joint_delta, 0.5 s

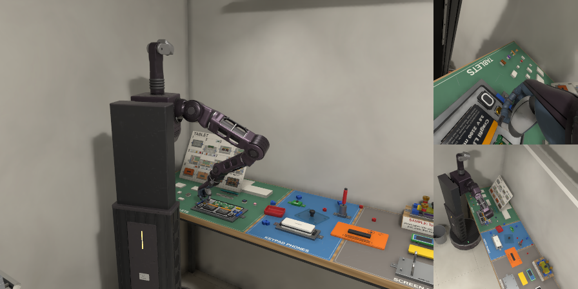R joints -13 68 -52 124 36 -28 -17, 183 -177 17, -2 -7 -100, 33 94 -7, 0, tips 15 34 91, 16 43 92, 6 37 62, -8 34 56, -18 33 50. Torso joints 788. Base. Camera -1351 -612 754, 94 23 -27, 24 -97 1

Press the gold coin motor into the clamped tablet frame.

R517480484465518507478500t500502498i501496498m500500496r500500496l500500498 B500500500
